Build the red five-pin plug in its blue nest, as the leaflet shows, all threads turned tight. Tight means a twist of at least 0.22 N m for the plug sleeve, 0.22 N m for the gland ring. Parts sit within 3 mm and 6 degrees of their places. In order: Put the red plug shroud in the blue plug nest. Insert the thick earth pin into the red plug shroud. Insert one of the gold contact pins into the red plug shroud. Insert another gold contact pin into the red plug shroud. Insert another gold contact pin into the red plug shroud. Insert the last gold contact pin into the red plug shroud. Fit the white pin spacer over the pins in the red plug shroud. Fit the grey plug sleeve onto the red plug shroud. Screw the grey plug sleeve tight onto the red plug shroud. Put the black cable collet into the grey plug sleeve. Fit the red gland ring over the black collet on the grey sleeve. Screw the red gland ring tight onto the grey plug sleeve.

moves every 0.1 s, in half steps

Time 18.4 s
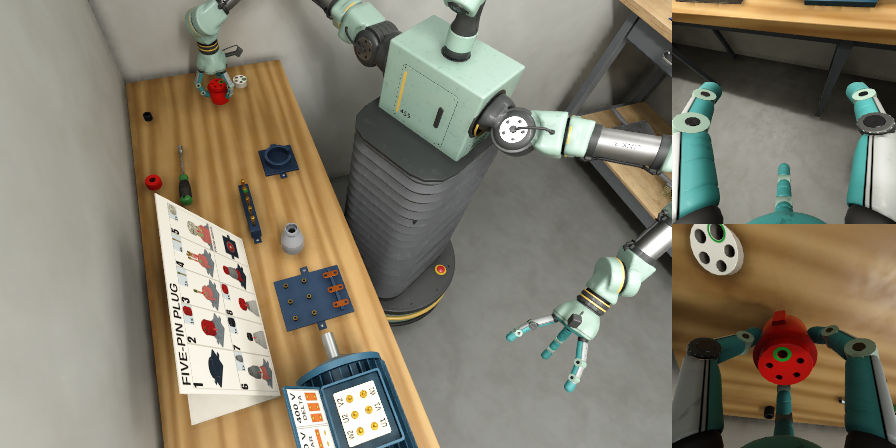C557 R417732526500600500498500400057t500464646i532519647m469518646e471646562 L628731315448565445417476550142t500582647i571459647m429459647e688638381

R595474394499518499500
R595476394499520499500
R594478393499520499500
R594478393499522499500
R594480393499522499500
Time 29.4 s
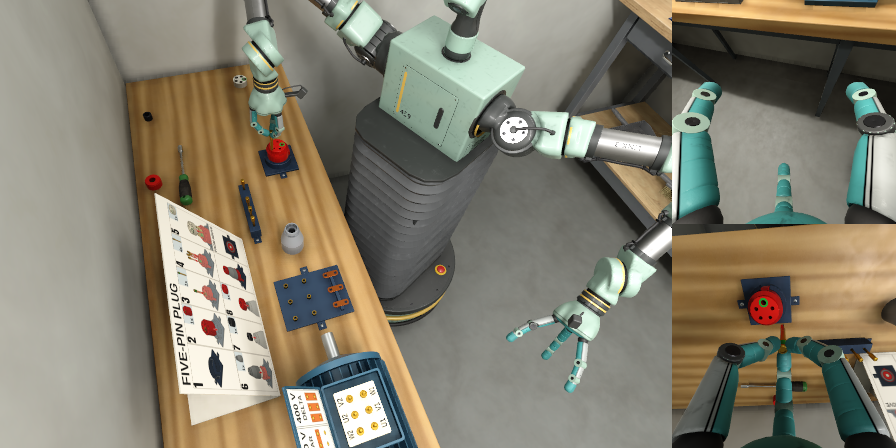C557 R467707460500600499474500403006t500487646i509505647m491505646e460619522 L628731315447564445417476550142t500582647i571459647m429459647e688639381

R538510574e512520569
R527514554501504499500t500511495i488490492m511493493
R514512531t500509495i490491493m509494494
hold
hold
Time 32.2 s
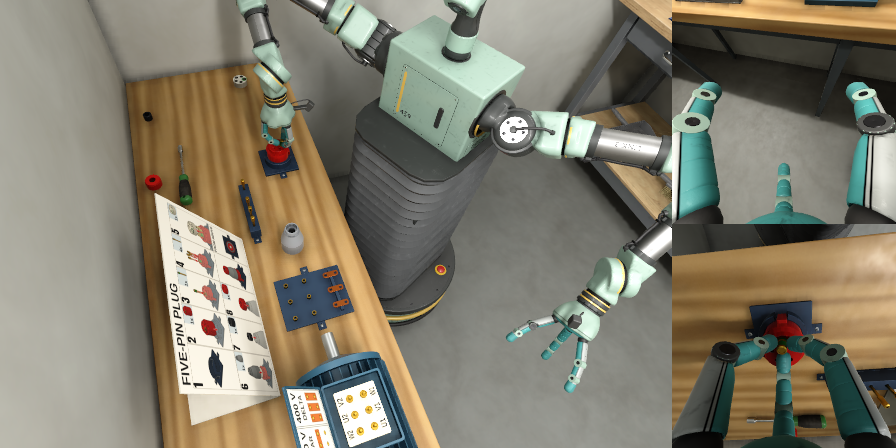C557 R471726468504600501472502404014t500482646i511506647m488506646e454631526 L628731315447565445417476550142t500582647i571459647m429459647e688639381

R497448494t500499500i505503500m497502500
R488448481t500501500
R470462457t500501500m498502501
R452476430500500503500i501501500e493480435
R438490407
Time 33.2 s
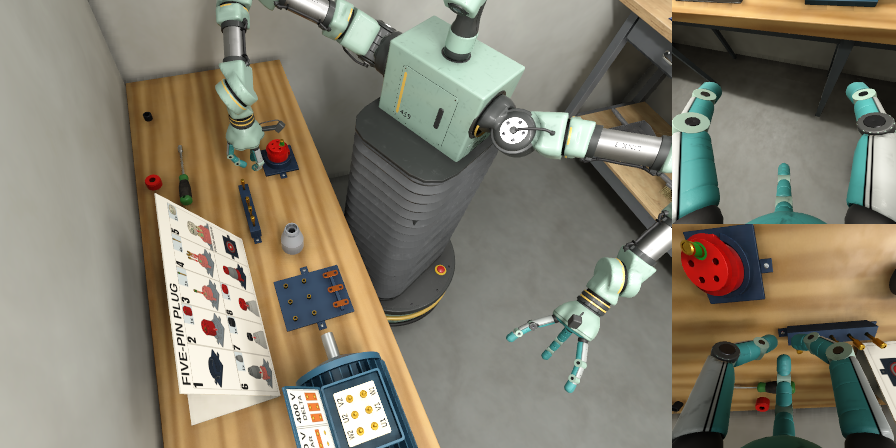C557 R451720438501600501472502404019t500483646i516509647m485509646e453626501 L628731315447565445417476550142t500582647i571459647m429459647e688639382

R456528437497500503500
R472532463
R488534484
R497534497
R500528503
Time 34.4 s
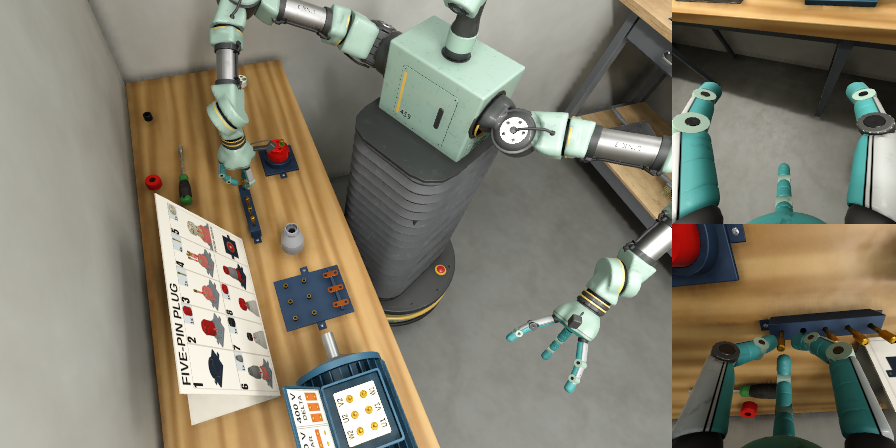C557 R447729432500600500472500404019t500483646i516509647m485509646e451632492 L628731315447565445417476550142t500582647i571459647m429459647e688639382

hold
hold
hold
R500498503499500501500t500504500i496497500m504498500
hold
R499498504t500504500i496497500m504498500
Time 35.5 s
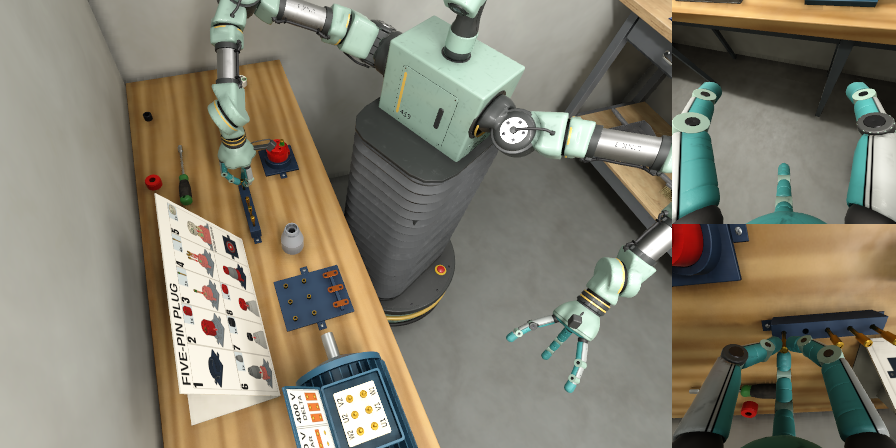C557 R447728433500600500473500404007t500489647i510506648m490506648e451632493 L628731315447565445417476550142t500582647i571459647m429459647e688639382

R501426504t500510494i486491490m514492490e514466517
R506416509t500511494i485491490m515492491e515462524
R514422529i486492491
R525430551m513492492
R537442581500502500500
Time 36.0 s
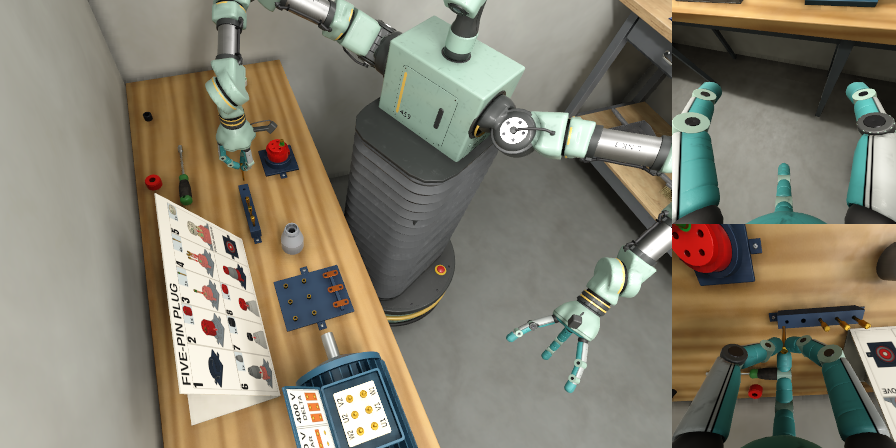C557 R448715434499600499474499404004t500490646i509504646m491505646e454624500 L628731315447565445417476550142t500582647i571459647m429459647e688639382

R548452601
R553462615e524482616
R558472620e525496621
R555482614e524508614
R549492603e522516601
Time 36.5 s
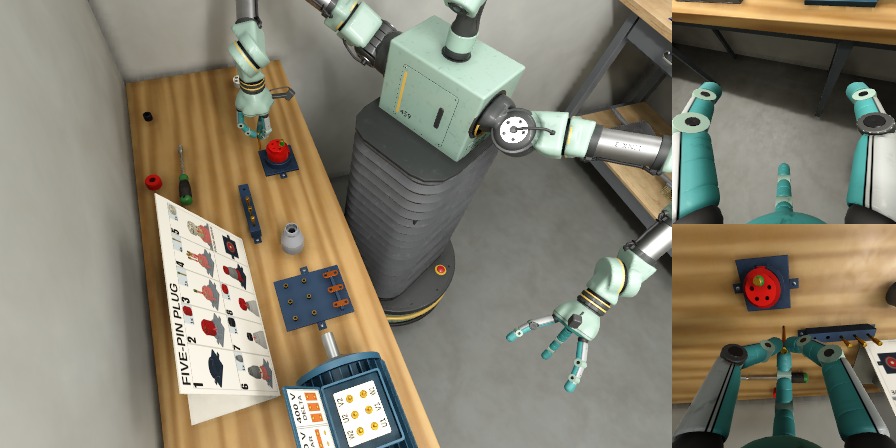C557 R458706455499600499473499404004t500490646i509504646m491505646e459620523 L628731315447565445417476550142t500582647i571459647m429459647e688639381

R538504580e516520577
R527512557e509522552
Re502516525
R505506514
R503500506
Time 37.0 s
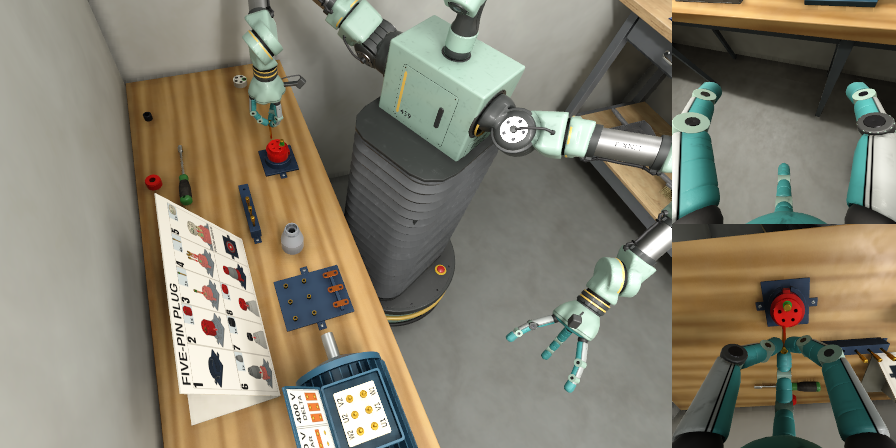C557 R464707469499600499473499404004t500490646i509504646m491505646e461624535 L628731315447565445417476550142t500582647i571459647m429459647e688639381

hold
hold
R500498503500502500500
hold
hold
Ri485493491m512491492
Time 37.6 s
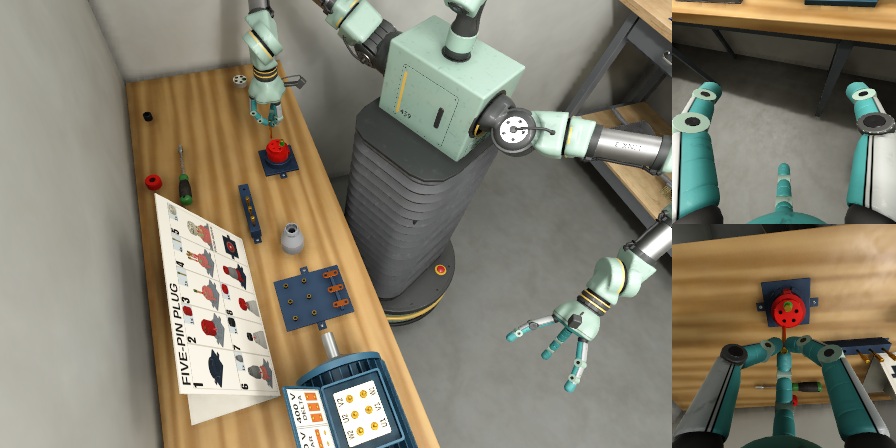C557 R464707469499600500472500404004t500490646i509504646m491505646e461624535 L628731315447565445417476550142t500582647i571459647m429459647e688639381

R501506501
R501522501501500499500
R501534499503500497500
R500538500
R500536500
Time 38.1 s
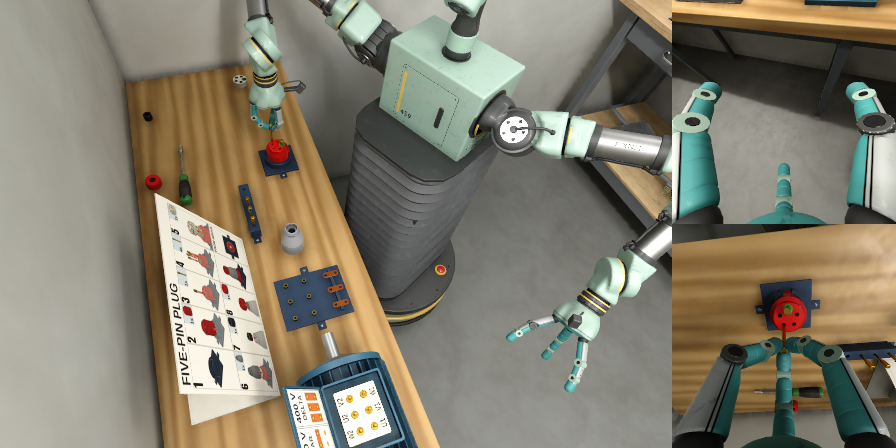C557 R464712469501600501472501404004t500490646i509505646m491505646e459625532 L628731315447565445417476550142t500582647i571459647m429459647e688638381

R500540503
R501546504
R501550504e480534488
R501550501
R501546501
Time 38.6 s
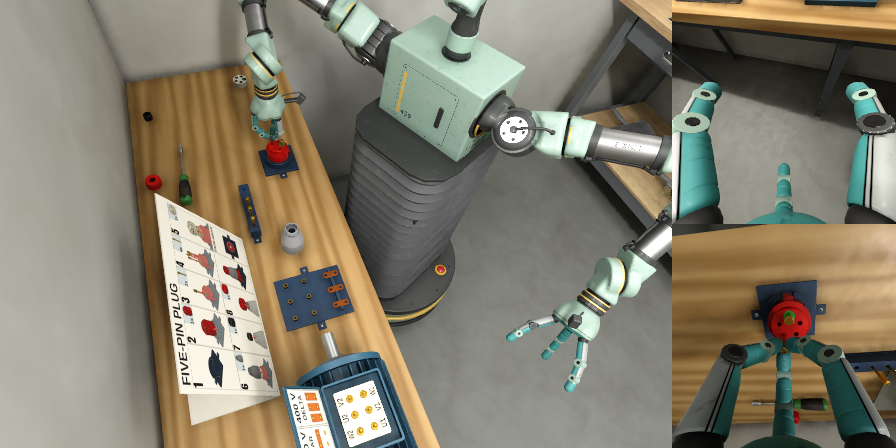C557 R464722469501600501472501404004t500490646i509505646m491505646e456630530 L628731315447565445417476550142t500582647i571459647m429459647e688639381

R501534501
R500520503
hold
hold
hold
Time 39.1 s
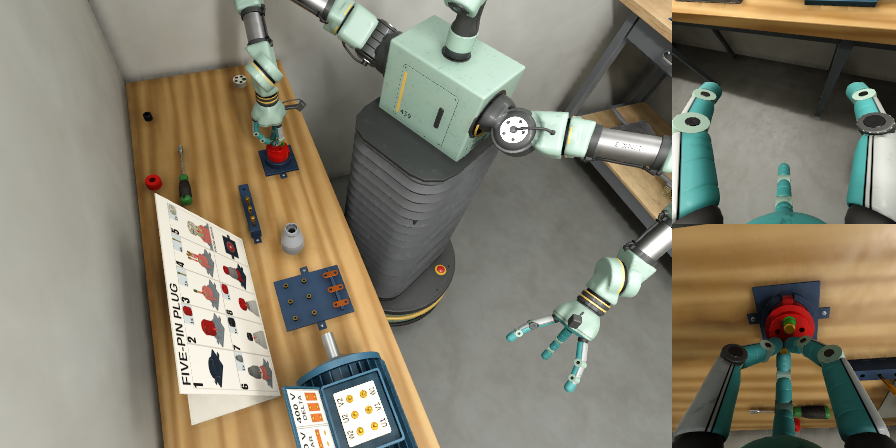C557 R464726469501600501472501404004t500490646i509505646m491505646e454633529 L628731315447565445417476550142t500582647i571459647m429459647e688638381

hold
Rt500508496i489494494m509494495
R500502503t500503498i496498498m503498498
R500500503t500499500i501500500m499500500
R497496503t500498500i502501500m498501500
R497476503t500497500i503502500m497502500
R497456500t500497500m497502500
R496448484i503502500m498501500
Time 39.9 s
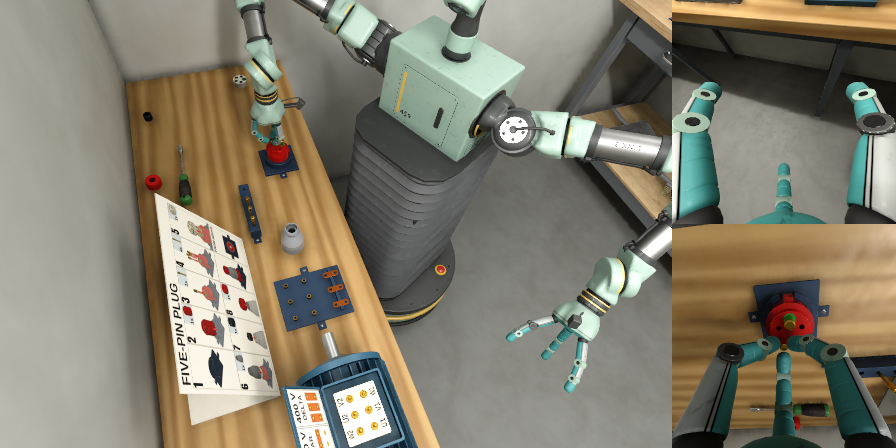C557 R464724469501600501472501404012t500486646i512506647m488507646e455631530 L628731315447565445417476550142t500582647i571459647m429459647e688639381

R493454465m499501500e505468468
R485468433t500499500m499501500e494468428
R477482405t500499500i501501500e487472398
R472490385e485476375
R471498375499500501500e487486368
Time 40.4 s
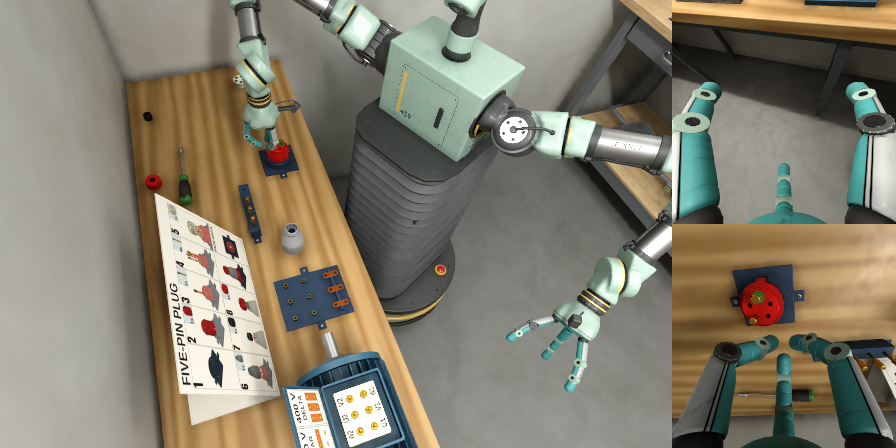C557 R460717455501600501472502404016t500484646i514508647m486508646e455625515 L628731315447565445417476550142t500582647i571459647m429459647e688639381

R471502372e491498370
R471506372
R471510375
R474514381e496532390
R478520399e487554415
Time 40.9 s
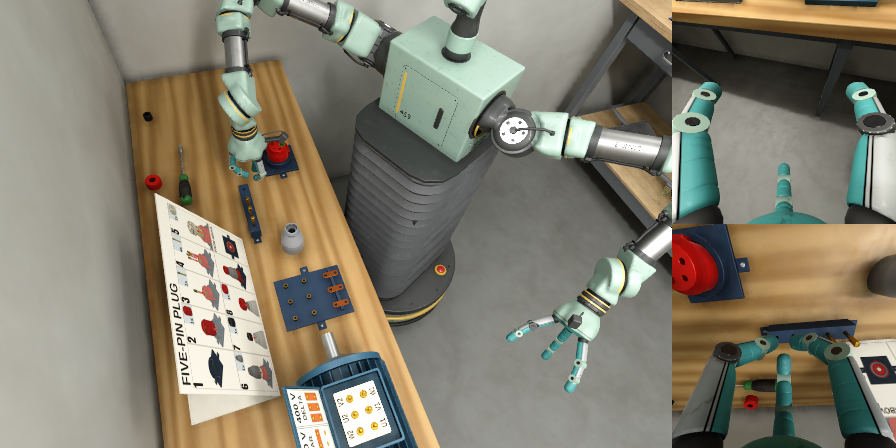C557 R455719431500600501472501404016t500484646i514508647m486508646e454626489 L628731315447565445417476550142t500582647i571459647m429459647e688639382

R481524421e480572442
R488530453497500500500e481566469
R493532479e486548483
R499532499
R500528506
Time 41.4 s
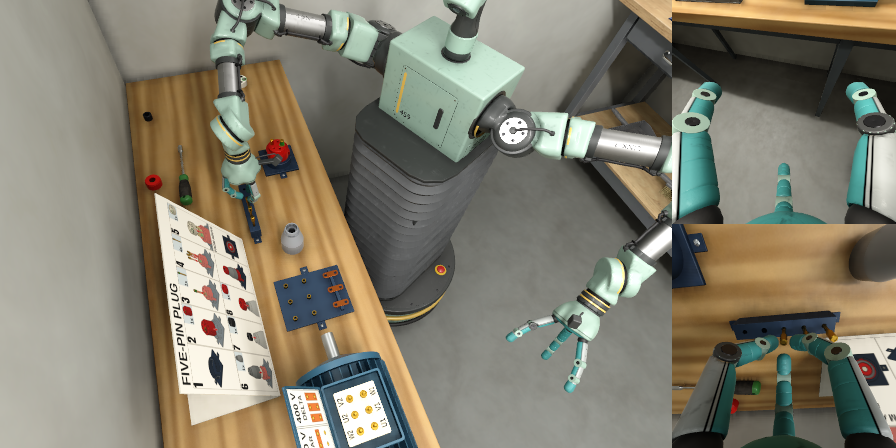C557 R452725417500600501472501404016t500484646i514508647m486508646e451637481 L628731315447565445417476550142t500582647i571459647m429459647e688638382

R501520507499500501500
hold
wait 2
R500498503
hold
Rt500504500i496498500m504498500
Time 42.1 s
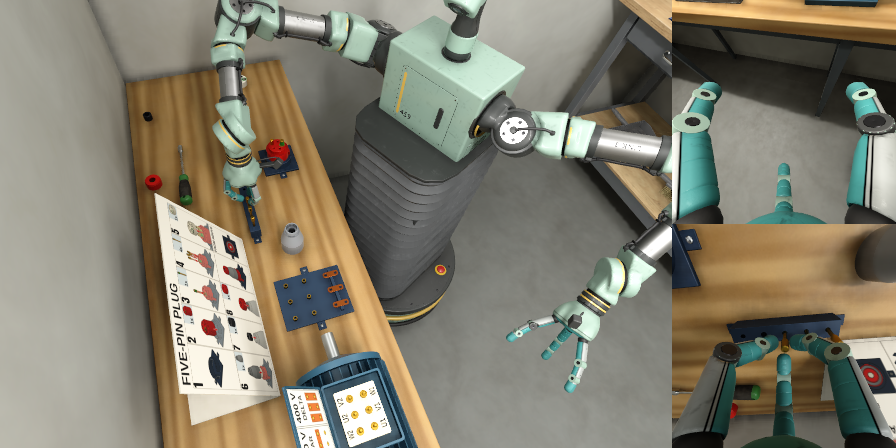C557 R452728418500600500472500404016t500484646i514508647m486508646e450638481 L628731315447565445417476550142t500582647i571459647m429459647e688638382

hold
Rt500504500i496498500
Rt500504500i495497500m504498500
Rt500504500m504498500
Rt500501499i497499498m502499499
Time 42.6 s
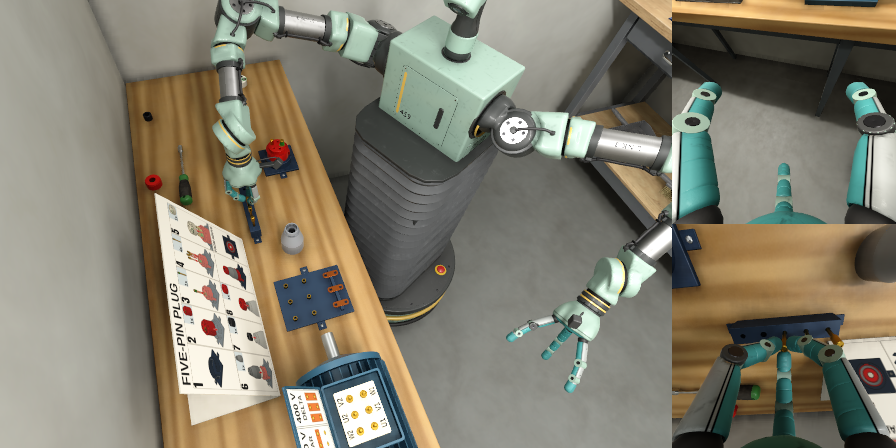C557 R452728418500600500472500404007t500489647i510506648m490506647e450638481 L628731315447565445417476550142t500582647i571459647m429459647e688638382

Rt500505496i492495494m507496495
Rt500510494i486492491m513493491
Rt500509496i489494493m511494493
Rt500502500i497498499m503498499
R500496503t500498501i501501501m498501501
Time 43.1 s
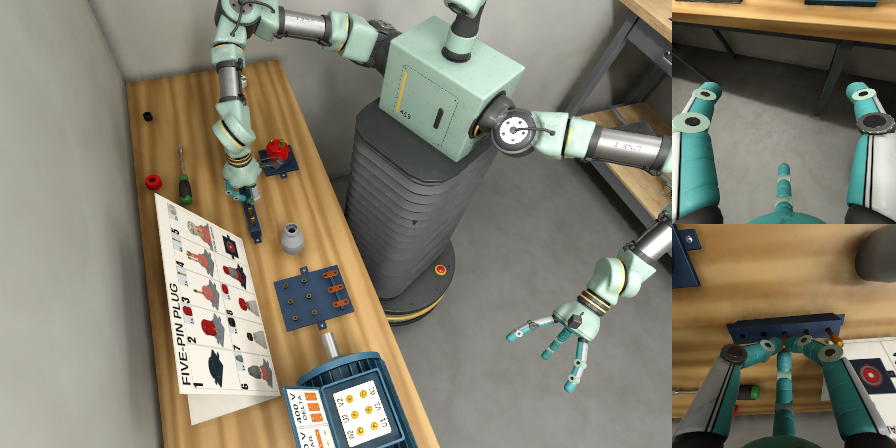C557 R452728418500600500472500404005t500489646i509505646m491505646e450638481 L628731315447565445417476550142t500582647i571459647m429459647e688638382

Rt500497500i503502501m497502501
Rt500496500i503502500m496502500
R500496503t500496500i504502500m496502500
R500492503i503502500
R500482503m499501500
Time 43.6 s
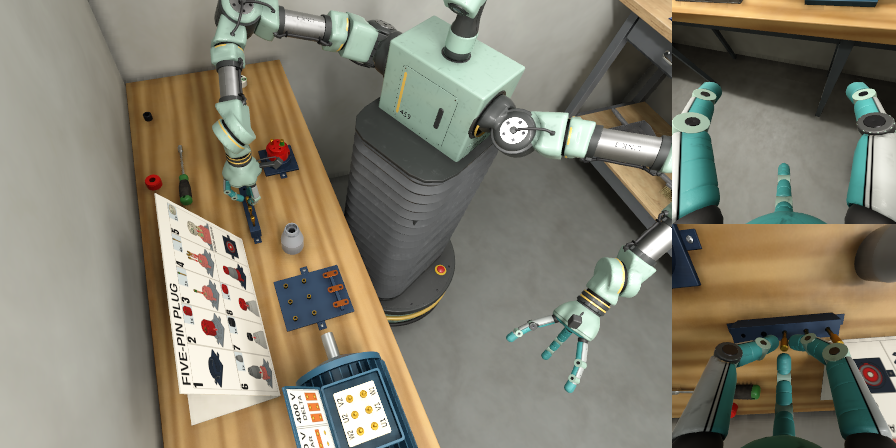C557 R452728418500600500472500404015t500484647i513507647m486508646e450638481 L628731315447565445417476550142t500582647i571459647m429459647e688638382

R501472504497500500500
R501464507490500501500
R498458513479500504500
R494454525467500507500
R489448544457500508500
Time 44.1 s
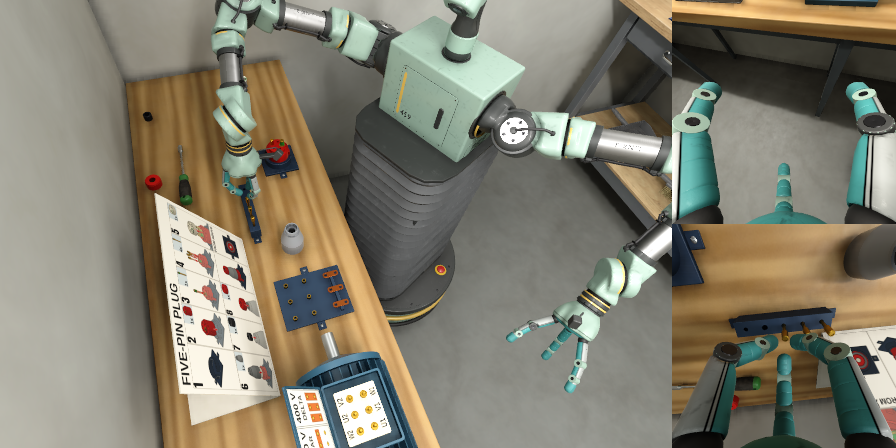C557 R452721419498600491472491404017t500484647i515508647m486508647e450635489 L628731315447565445417476550142t500582647i571459647m429459647e688638382

R483448566453500509500e496502660
R480450586450500509500e510504680
R476458607452500511500e522528698
R471466623453500509500e538564720
R468476634456500509500e553614724
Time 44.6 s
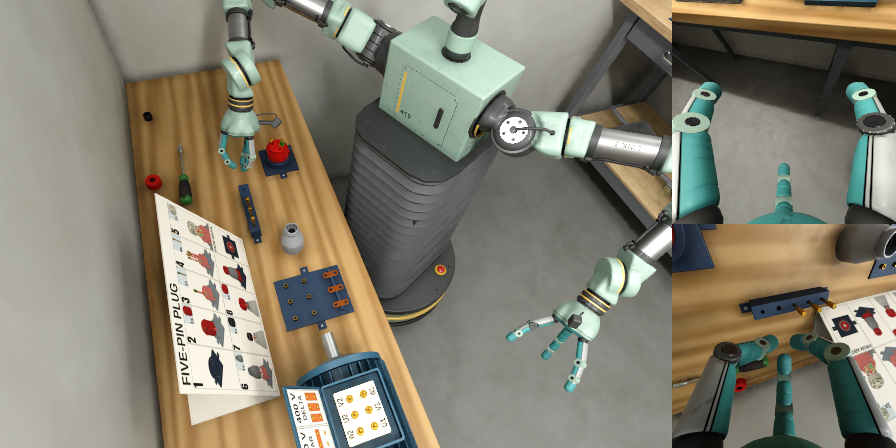C557 R447712435491591459474458413017t500484647i515508647m486509646e452638527 L628731315447565445417476550142t500582647i571459647m429459647e688639382

R464484638459500506500
R467490632465500507500
R468494623469500505500
R477498597477500505500
R482498573484500504500
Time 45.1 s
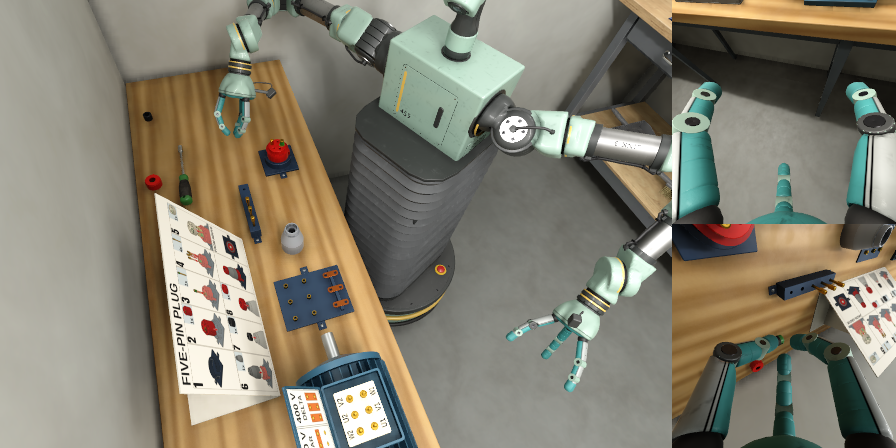C557 R440709460488577437476436427017t500484647i515508647m486508646e469670564 L628731315447564445417476550142t500582647i571459647m429459647e688639381

R491498542491500503500
R495498521
hold
hold
hold
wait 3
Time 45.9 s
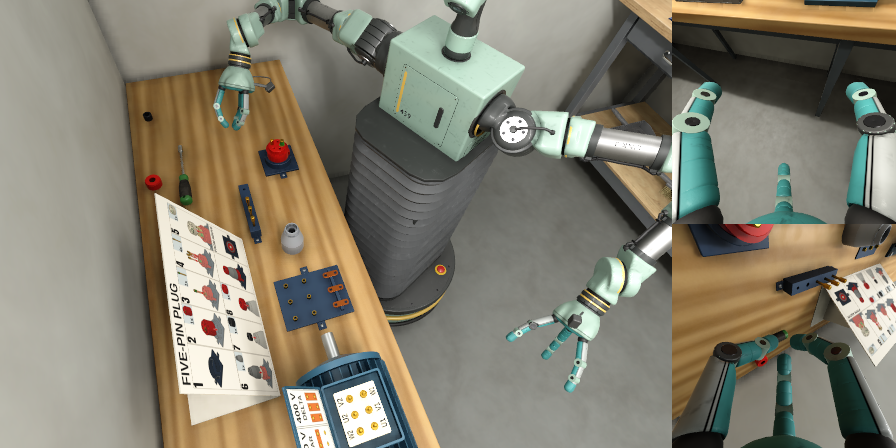C557 R439709465487574434477433429017t500484647i515508647m486508646e474678568 L628731315447565445417476550142t500582647i571459647m429459647e688639381

R503496500
hold
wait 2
R506494480509500497500
R512492455518500496500
R521496424533500493500
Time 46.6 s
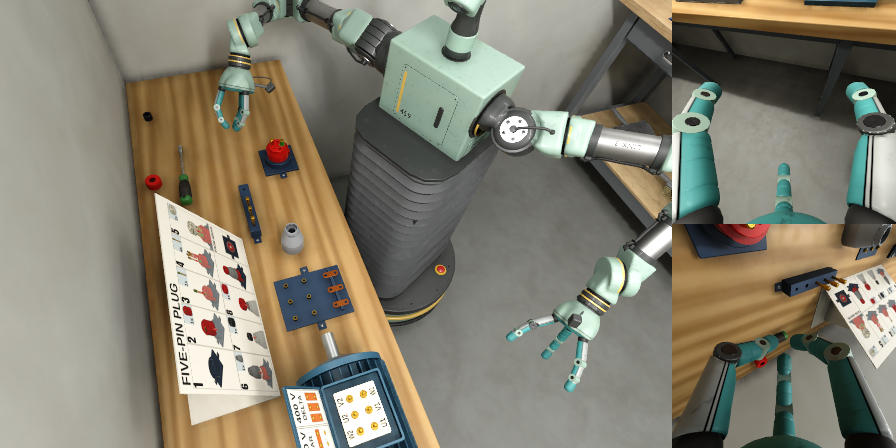C557 R440708463487576437476436427017t500484647i515508647m486508646e471672565 L628731315447564444417476550142t500582647i571459647m429459647e688639381

R527506401541500491500e403324366
R530514390547500491500e407322326
R530520384547500491500
R532522383547500491500
R531524386547500491500
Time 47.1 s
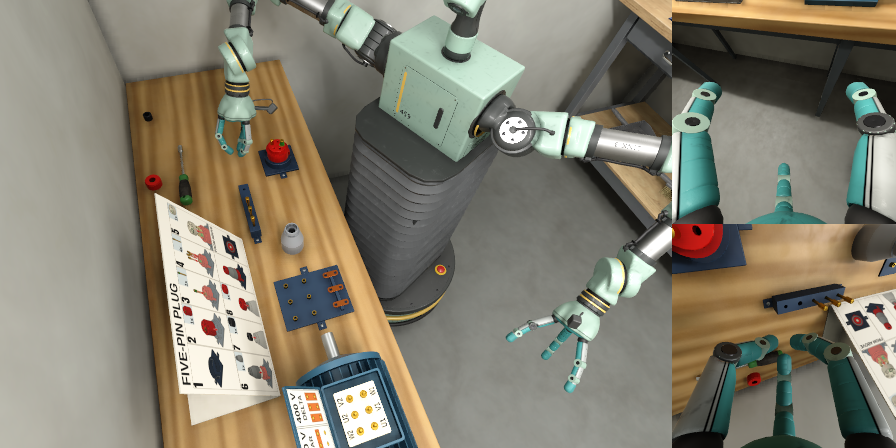C557 R445712442493593464473463411017t500484647i515508647m486508646e453639531 L628731315448565445417476550142t500582647i571459647m429459647e688638381

R531528386547500491500e484424268
R530530390545500492500e499456275
R528528400540498492500e507488304
R524528418534498492500e505522345
R516528448523498495500e497542402
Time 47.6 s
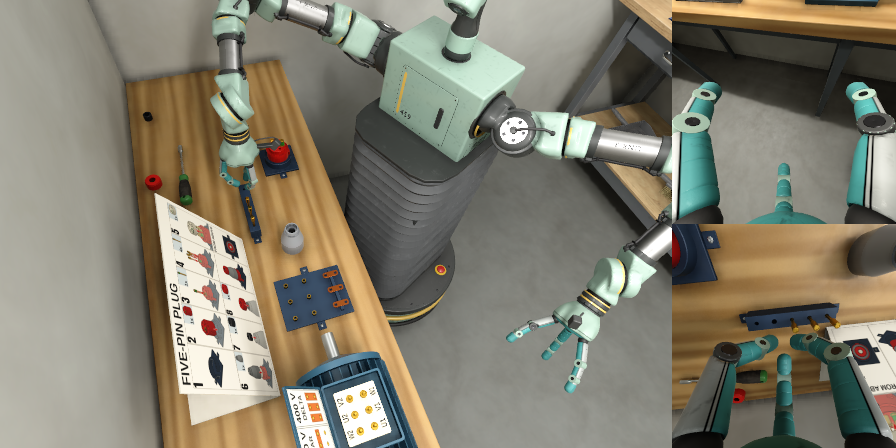C557 R451718421499600494472494404017t500484647i515508647m486508646e452629488 L628731314447565445417476550142t500582647i571459647m429459647e688638381

R509532475e491548448
R503532494e490538479
R501532501500500500500e492530489
R500530503
R500528503
